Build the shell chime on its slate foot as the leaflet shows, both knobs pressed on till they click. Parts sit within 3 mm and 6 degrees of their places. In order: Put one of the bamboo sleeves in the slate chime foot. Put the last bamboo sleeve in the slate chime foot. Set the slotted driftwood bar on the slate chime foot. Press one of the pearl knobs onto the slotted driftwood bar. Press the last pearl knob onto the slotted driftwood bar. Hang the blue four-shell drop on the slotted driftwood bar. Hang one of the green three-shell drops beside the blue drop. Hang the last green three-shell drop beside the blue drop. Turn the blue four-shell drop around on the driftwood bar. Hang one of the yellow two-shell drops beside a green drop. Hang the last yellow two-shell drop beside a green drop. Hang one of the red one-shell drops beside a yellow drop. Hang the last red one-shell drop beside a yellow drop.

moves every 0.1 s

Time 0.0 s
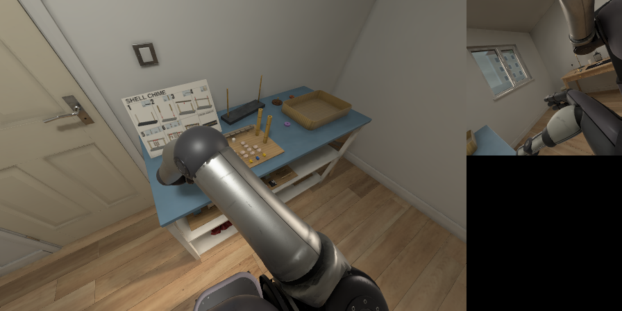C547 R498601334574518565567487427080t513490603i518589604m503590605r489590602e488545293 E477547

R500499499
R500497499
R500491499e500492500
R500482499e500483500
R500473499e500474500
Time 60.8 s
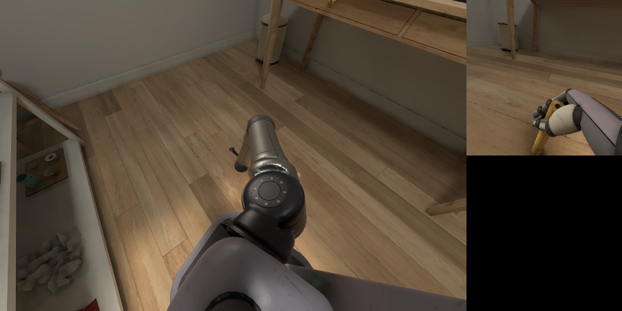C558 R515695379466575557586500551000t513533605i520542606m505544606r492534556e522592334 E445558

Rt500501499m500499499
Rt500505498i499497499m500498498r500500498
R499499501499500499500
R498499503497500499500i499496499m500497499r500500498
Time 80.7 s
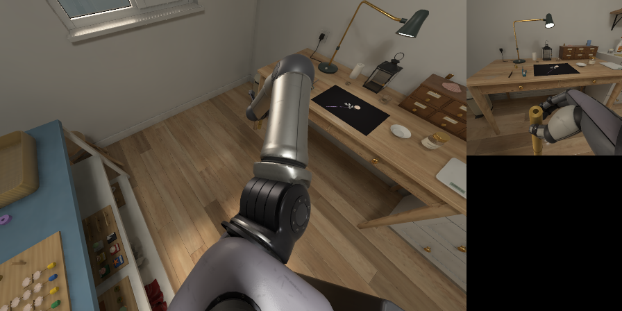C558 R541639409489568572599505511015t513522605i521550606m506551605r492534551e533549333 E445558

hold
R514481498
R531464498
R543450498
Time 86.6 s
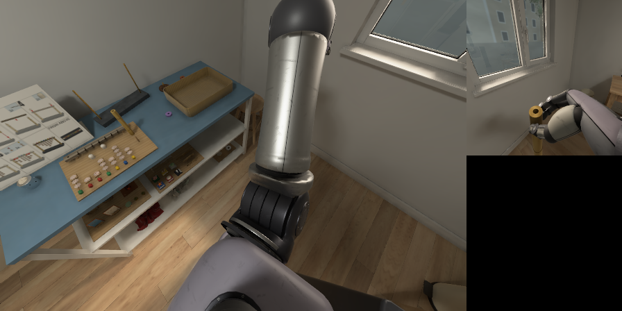C558 R580570409533564569590500457015t512522605i521550606m506551605r492534551e525522316 E445558

B510438588
B510439587
B510440587
B510440586
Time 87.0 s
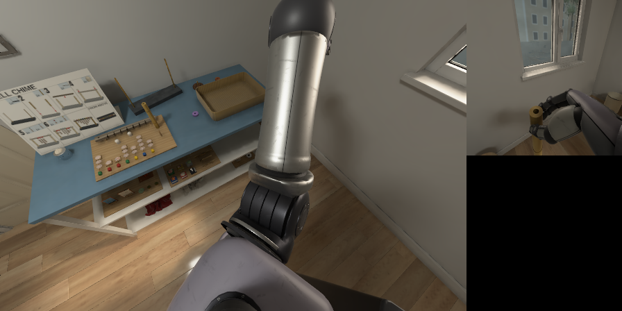C558 R580570409533564569590500457015t512522605i521550606m506551605r492534551e525522316 E445558

B510440585
B509442583
B509443581
B509444580
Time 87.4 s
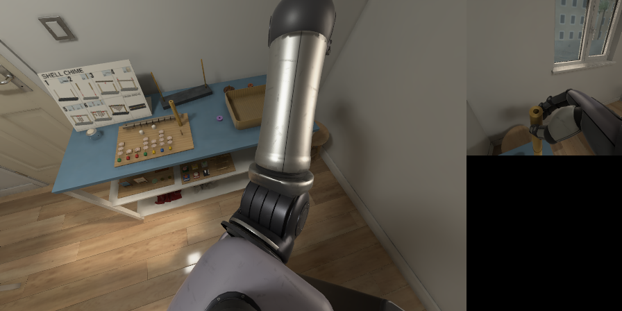C558 R580570409533564569590500457015t512522605i521550606m506551605r492534551e525522316 E445558

B509446578
B508448575
B508449573
B507450571
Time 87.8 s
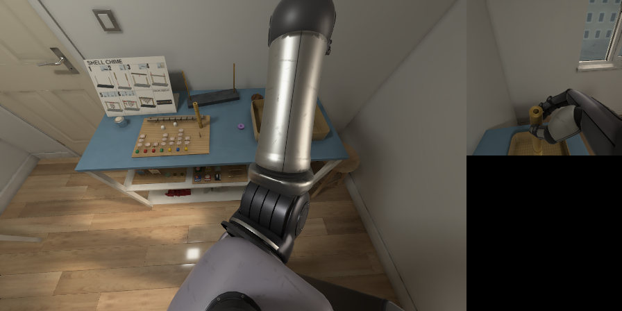C558 R580569409533564569590500457015t512522605i521550606m506551605r492534551e525522316 E445558

B507453568
B506455564
B506457561
B506459558
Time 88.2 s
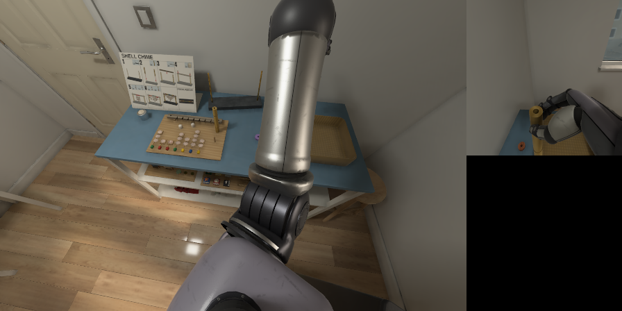C558 R580569409533564569590500457015t512522605i521550606m506551605r492534551e525522317 E445558

B505461555
B504464552
B504467548
B504469544
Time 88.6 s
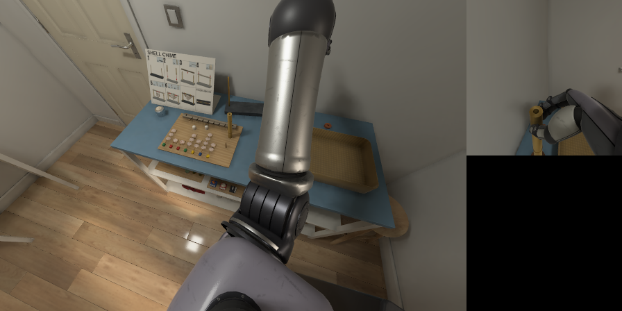C558 R580570409533564569590500457015t512522605i521550606m506551605r492534551e525522317 E445558

B504472540
B503475536
B502477532
B502480528
